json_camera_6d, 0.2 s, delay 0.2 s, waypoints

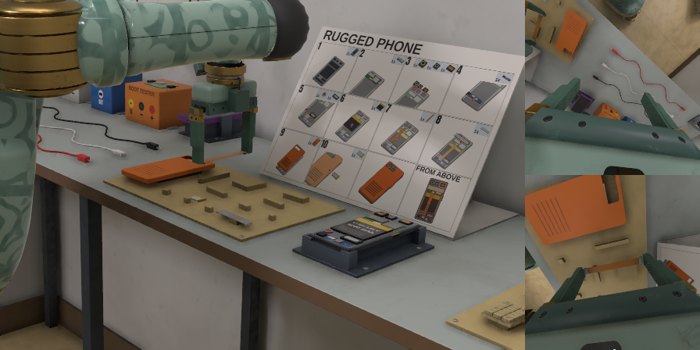R -68 -42 1427, -4 96 29, 70 -18 69, 104. L -311 -335 1508, -3 96 28, -93 -14 35, 110. Camera 429, 4 -96 -29
{"right": {"position": [-0.068, -0.042, 1.427], "rotation": [-0.713, -0.233, 0.662, 0.700, -0.179, 0.691], "gripper": 0.104}, "left": {"position": [-0.311, -0.335, 1.508], "rotation": [-0.373, 0.250, -0.894, -0.927, -0.136, 0.349], "gripper": 0.110}}

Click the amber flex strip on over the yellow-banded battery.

{"right": {"position": [-0.008, -0.023, 1.338], "rotation": [-0.711, -0.228, 0.665, 0.702, -0.174, 0.691], "gripper": 0.101}, "left": {"position": [-0.310, -0.334, 1.507], "rotation": [-0.373, 0.250, -0.894, -0.927, -0.137, 0.348], "gripper": 0.110}}
